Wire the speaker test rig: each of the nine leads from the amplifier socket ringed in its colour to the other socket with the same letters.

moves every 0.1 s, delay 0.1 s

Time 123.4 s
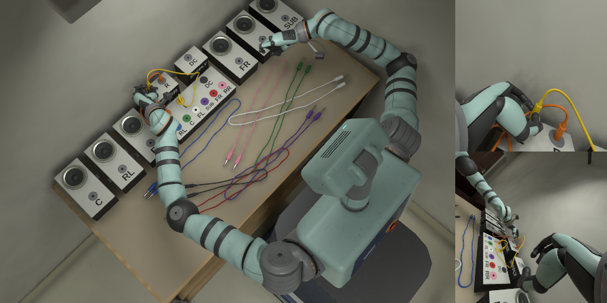C571 R530800438450586494414450489012t514522591i514557591m505536562e636803427 L434825423513547587599501484003t515473592i515454593m505462552e469800309

L499501496504500497500
L498502495505500496500
L497503495505500496500
L498503495504500497500
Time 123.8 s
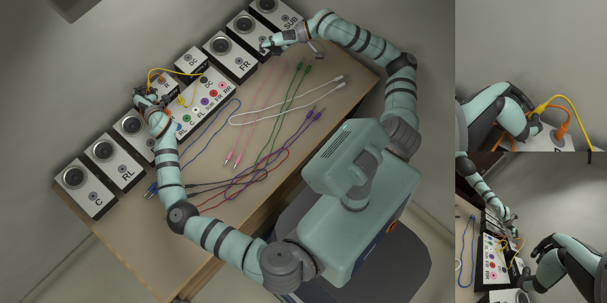C571 R530800438450586494414450489012t514522591i514557591m505536562e636803427 L434825422515542589599497484003t515473592i515454593m505462552e469802308

L500504497503500498500
L500503498
L500502498
hold
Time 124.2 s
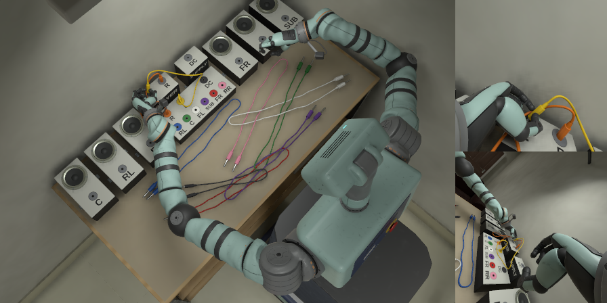C571 R530800438450586494414450489012t514522591i514557591m505536562e636803427 L433827422517538591599495484003t515474592i515454593m505462552e470805307

Lm500501501
hold
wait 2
L500496498501499500500
L501494499503499499500
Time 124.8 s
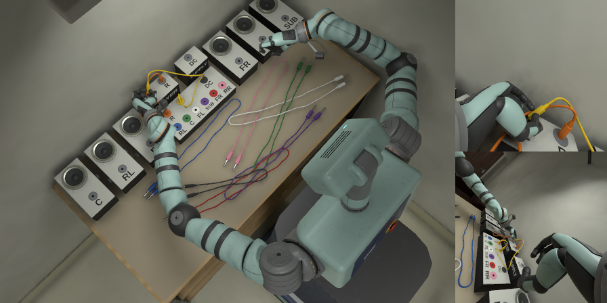C571 R530800438450586494414450489012t514522591i514557591m505536562e636803427 L433828422517538591599495484003t515474592i515454593m505463553e470805307

L501496500507496499500e506511503
L501497501512492499500e514524506
L501498502514491499500t502484491i503514491e525534510
L501498501515491499500t502482489i503515489
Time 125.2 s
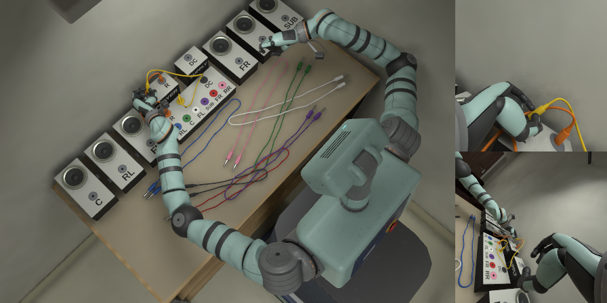C571 R530800438450586494414450489012t514522591i514557591m505536562e636803427 L433826422511528595599495490003t514474592i515454593m505463553e473811308

L500499500514491499500t503480487i504517487e536530517
L500500500512492500500t503478485i504519485
L501503499507495500500t504476484i505521483
L501503498t504474482i505522481
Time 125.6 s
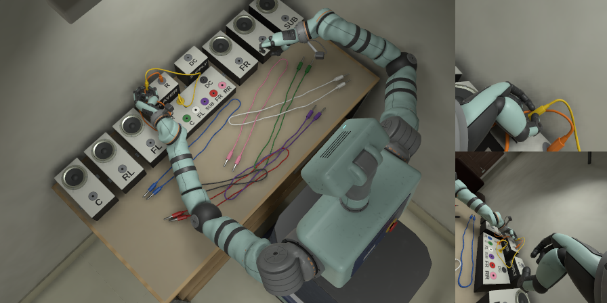C571 R530800438450586494414450489012t514522591i514557591m505536562e636803427 L432826424499509600600495501003t514474592i516455593m505463553e486823313

L500502498t503477485i504519485m500499499
L500501498500499500500t502481488i503516489
L501500498t502484491i503512492
hold
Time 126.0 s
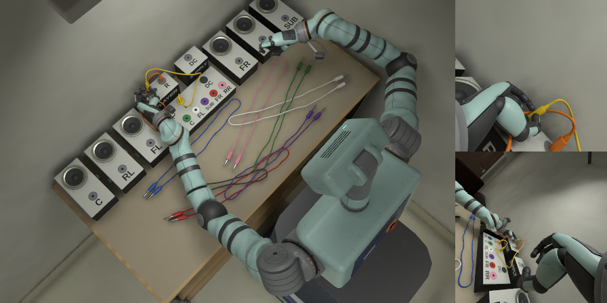C571 R530800438450586494414450489012t514522591i514557591m505536562e636803427 L432828424497507600600495503003t514474593i516455592m505462552e489825315

Lt502482489i503514490
Lt503479487i504516488
Lt503477485i504518486m500501501
Lt504475483i505519484
Lt504474481i505521482
Lt504473480i505522481
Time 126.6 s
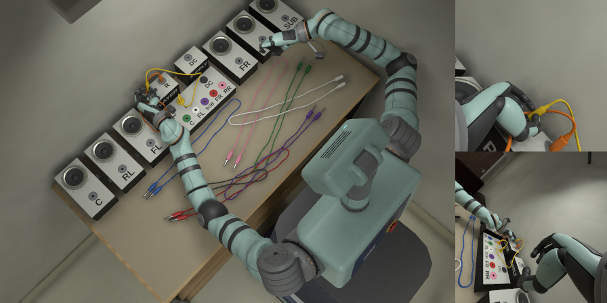C571 R530800438450586494414450489012t514522591i514557591m505536562e636803427 L432828424497507600600495503003t514474593i516455592m505462553e489825315

hold
L501499497
L501500494
L501501493498500500500
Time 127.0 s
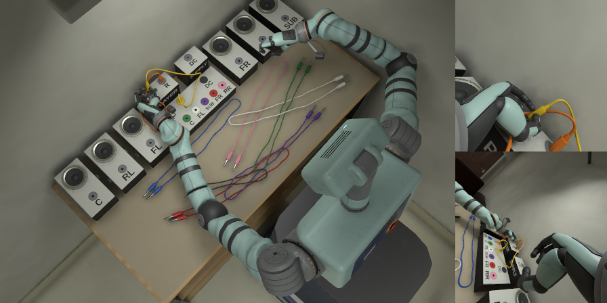C571 R530800438450586494414450489012t514522591i514557591m505536562e636803427 L432828423497507600600495503003t514474594i516456592m505463553e489825315

L501500493493500502500e495500495
L500499495488500503500t504480488i504516487e492495497
L501499497485500503500t504480487i504516486
L501498498486500503500t504479487i504517486
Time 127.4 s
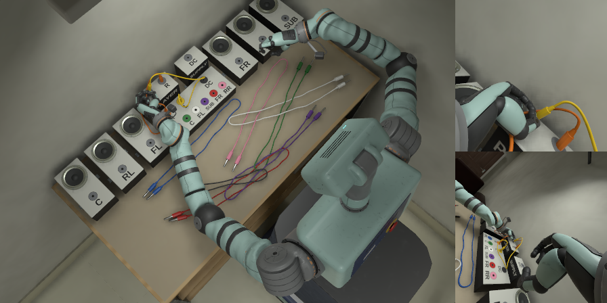C571 R530800438450586494414450489012t514522591i514557591m505536562e636803427 L432829422496520598600498504000t514466589i517461590m505463553e487825312

L501498499492501501500t504480487
Lt505485491i503513489m500499499
L500498498500500500500t506491495i501506496
L500498498t507489494i501506496
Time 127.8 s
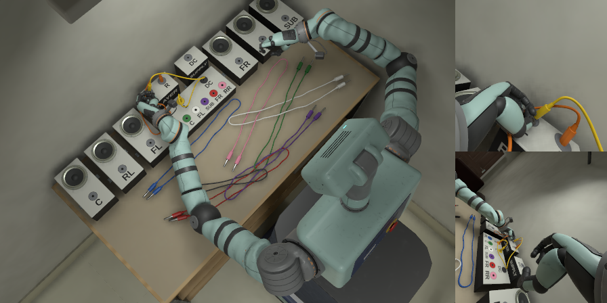C571 R530800438450586494414450489012t514522591i514557591m505536562e636803427 L433829422496530595600500504000t510460587i518469585m505462552e484822312

Lt508487492i502507494
Lt508485489i503509491
Lt508484488i503510490
Li502509492
Lt508485489i502508493
Lt507490493i501503497m500500501
Lt505503500i499490504m500502505
Lt504515504i497478507m500502508
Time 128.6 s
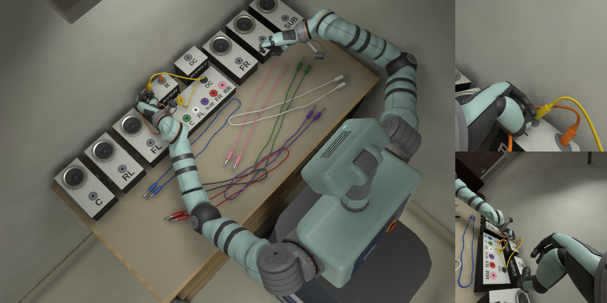C571 R530800438450586494414450489012t514522591i514557591m505536562e636803427 L433829422496530595600500504000t510459587i518469585m505462553e484822312

Lt504518504i497477506m500501508
Lt506520505m500500508
Lt506514502m500499506
Lt502504500i499497501
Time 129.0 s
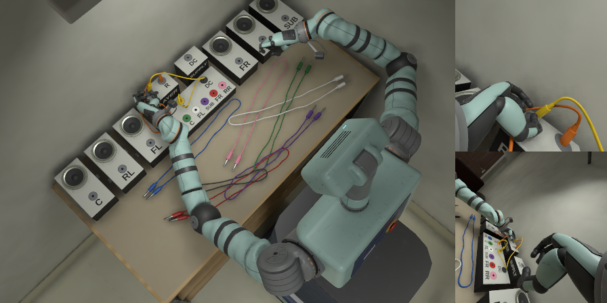C571 R530800438450586494414450489012t514522591i514557591m505536562e636803427 L433829421496530595600500504008t514476591i515447591m505464562e484822312

Lt500499499
Lt499497500m499500501
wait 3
Lm500500499
hold
Lm500500498
hold
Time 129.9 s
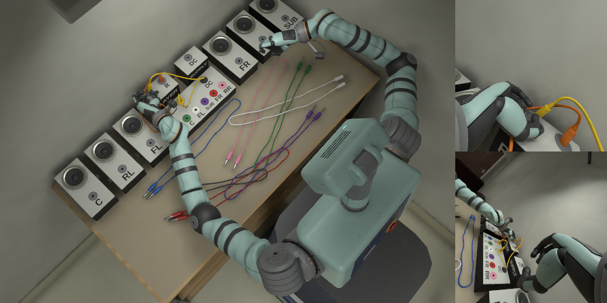C571 R530800438450586494414450489012t514522591i514557591m505536562e636803427 L433830422496530595600500504009t515476591i515445592m505463564e484822312

L501495499m501500498
L501492500
L502489501
L503487501
L503488501
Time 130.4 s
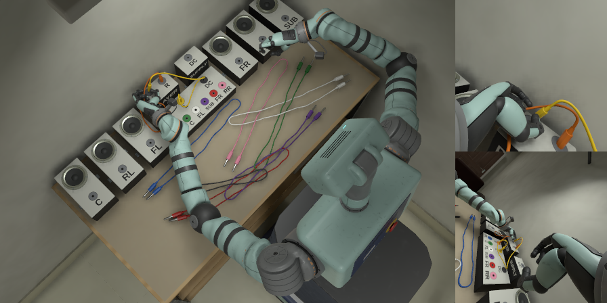C571 R530800438450586494414450489012t514522591i514557591m505536562e636803427 L433827422496530595600500504009t515476591i515445592m506463562e484822312

L502489501
L501493500
hold
hold
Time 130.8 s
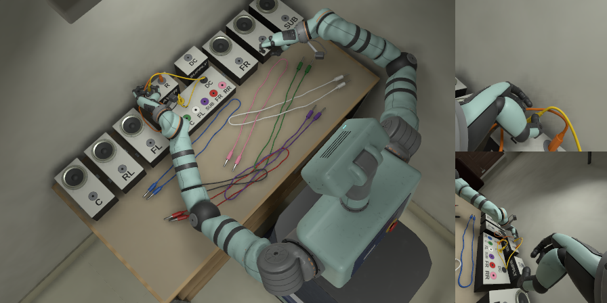C571 R530800438450586494414450489012t514522591i514557591m505536562e636803427 L434823423496530595600500504009t515476591i515445592m506463562e483821313

hold
hold
hold
hold
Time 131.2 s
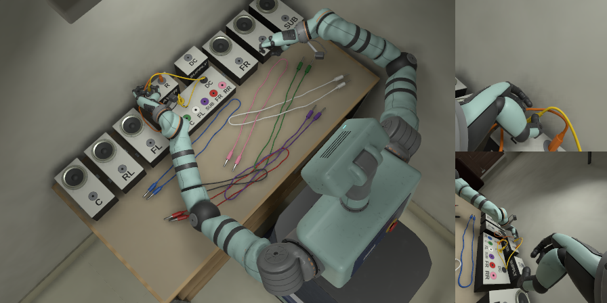C571 R530800438450586494414450489012t514522591i514557591m505536562e636803427 L434823423496530595600500504009t515476591i515445592m506463562e483821313

hold
hold
hold
Lt500496500i501505500
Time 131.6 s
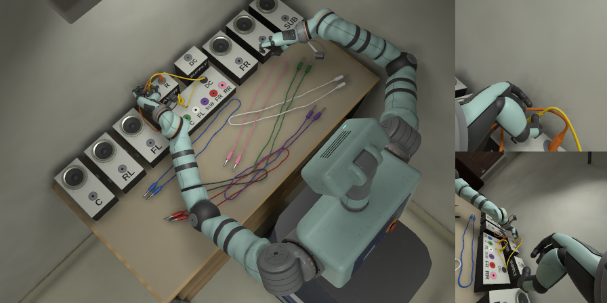C571 R530800438450586494414450489012t514522591i514557591m505536562e636803427 L434823423496530595600500504009t515476591i515445592m506463562e483821313

hold
Lt500496500i501505500
Li500505500
Li500505500
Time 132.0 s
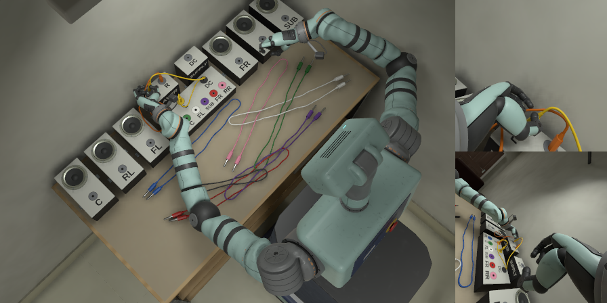C571 R530800438450586494414450489012t514522591i514557591m505536562e636803427 L434823423496530595600500504003t515472591i515450592m506463562e483821313

Lt500499500i500505500
Lt500497500i501505500m499500501
Lt500496500i501505499
Lt500496500i501505499
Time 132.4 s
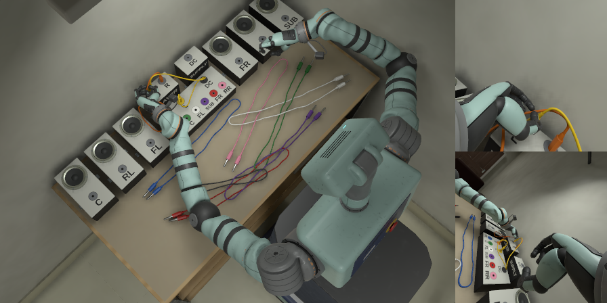C571 R530800438450586494414450489012t514522591i514557591m505536562e636803427 L434823423496530595600500504000t515470591i516455592m506463562e483821313

Lt500495500i501505498
Lt500495499
Lt500498498i500503498
Lt501493496i501507495m500500498
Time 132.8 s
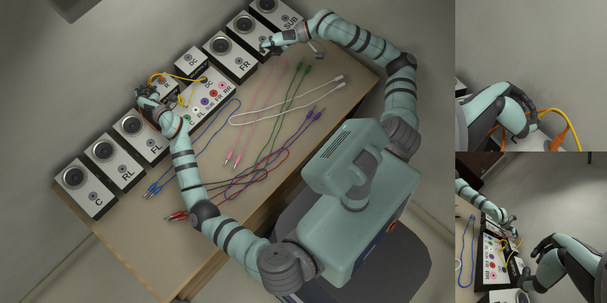C571 R530800438450586494414450489012t514522591i514557591m505536562e636803427 L434823423496530595600500504000t515468592i517457593m505463563e483821313

Lt501489493i502511492m501500497
Lt501487492i502512491
Lm500500497
Lt501488493m500500497
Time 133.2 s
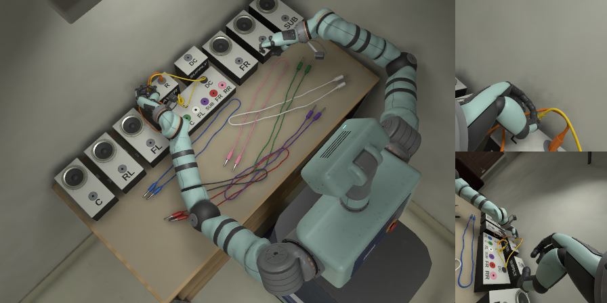C571 R530800438450586494414450489012t514522591i514557591m505536562e636803427 L434823423496530595600500504000t515468591i516457592m506463560e483821313

hold
Lm500500497
Lt501489493i502511492m500500498
Lt500495496i500504496m500500501
Lt500503499i499494499m500500505
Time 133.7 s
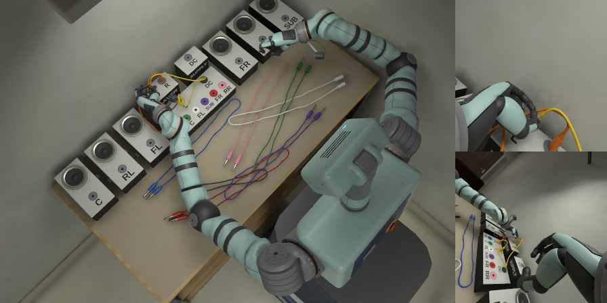C571 R530800438450586494414450489012t514522591i514557591m505536562e636803427 L434823423496530595600500504000t515468591i516457592m505463556e483821313

Lt500507499i499489499m500500503
Lt500508500i499488500m500500502
Lm500500502
Li500497500
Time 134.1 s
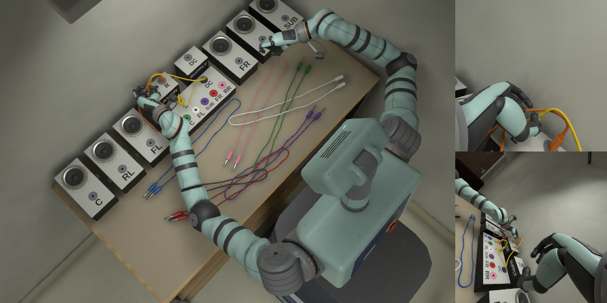C571 R530800438450586494414450489012t514522591i514557591m505536562e636803427 L434823423496530595600500504007t515474590i515446591m505463560e483821313

Lm500500502
Li500501500
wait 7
L500499498
L500501497
L501504496
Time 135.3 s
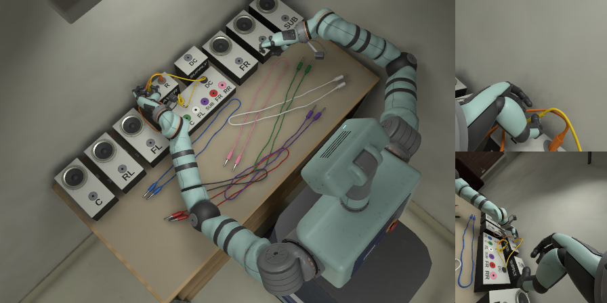C571 R530800438450586494414450489012t514522591i514557591m505536562e636803427 L434824423496530595600500504010t515476590i515445591m505463562e483821313

L501505496
L500504497
L500501498
hold
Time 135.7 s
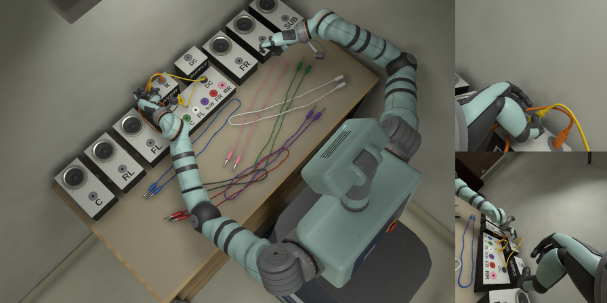C571 R530800438450586494414450489012t514522591i514557591m505536562e636803427 L434826422496530595600500504010t515476590i515445591m505463562e484822312

hold
Lt500496500i500504500
Lt500495500i500505500
hold
Li501505500
Li501505500
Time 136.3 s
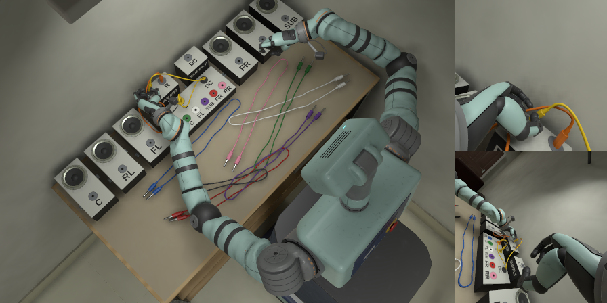C571 R530800438450586494414450489012t514522591i514557591m505536562e636803427 L434826422496530595600500504004t515472590i515449592m505463562e484822312

Lt500499500i501505500
Lt500498500i501505500
Lt500497500i500505499
Lt500496500i500505499
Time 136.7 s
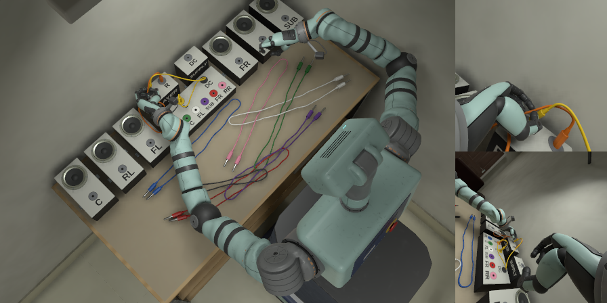C571 R530800438450586494414450489012t514522591i514557591m505536562e636803427 L434826422496530595600500504000t515471590i516454592m505463562e484822312

Lt500496500
Lt500495500i501505499
Lt500498499i501502499
Lt501493496i502507495m500500499
Lt501489493i502511492m500500497
Lt501487493i501512492
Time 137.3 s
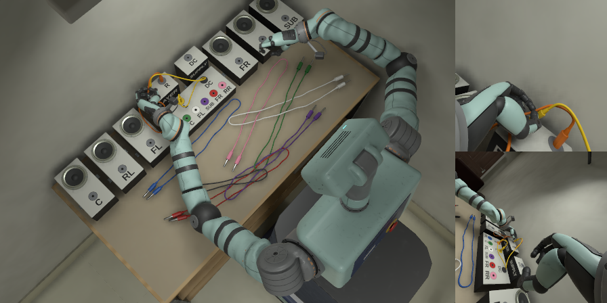C571 R530800438450586494414450489012t514522591i514557591m505536562e636803427 L434826422496530595600500504000t515469591i517456593m505463562e484822312

Lt500488493m500500497
Lm500500497
hold
Lm500500497
